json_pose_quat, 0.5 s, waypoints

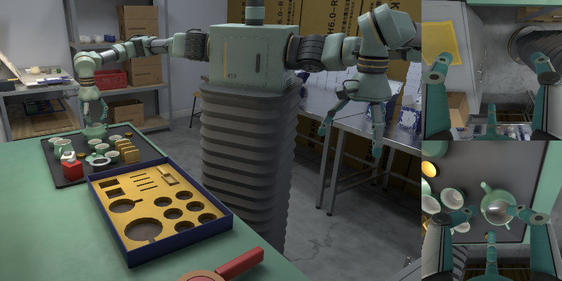R 207 -646 1005, 0 1 -100, -89 -45 -1, 59, tips 0 -37 147, 33 19 147, -32 19 146. L 375 402 1181, 0 0 -100, 0 -100 0, 142, tips 0 82 147, 71 -41 147, -71 -41 147. Base. Camera 1157 428 1456, -82 -43 -38, -47 88 0
{"right": {"position": [0.207, -0.646, 1.005], "rotation": [0.005, -0.852, 0.524, 0.003], "gripper": 0.059, "thumb": [0.000, -0.037, 0.147], "index": [0.033, 0.019, 0.147], "middle": [-0.032, 0.019, 0.146]}, "left": {"position": [0.375, 0.402, 1.181], "rotation": [0.001, -1.000, 0.000, 0.001], "gripper": 0.142, "thumb": [0.000, 0.082, 0.147], "index": [0.071, -0.041, 0.147], "middle": [-0.071, -0.041, 0.147]}, "base": [0.000, 0.000, 0.000]}

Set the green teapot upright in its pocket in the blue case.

{"right": {"position": [0.195, -0.664, 0.997], "rotation": [0.001, -0.844, 0.536, 0.002], "thumb": [0.000, -0.038, 0.147], "middle": [-0.032, 0.019, 0.147]}, "left": {"position": [0.375, 0.403, 1.181]}, "base": [0.001, 0.000, 0.000]}
